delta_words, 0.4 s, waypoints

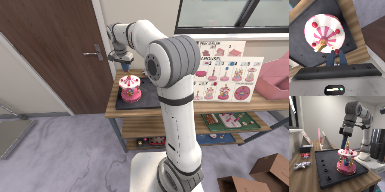R -117 329 566, 7 98 17, -92 0 39, 15. Base. Camera 518, 0 71 71, 100 0 0

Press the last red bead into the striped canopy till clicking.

R right 21 down 19 away 3 cw 2 close 15 B500500500
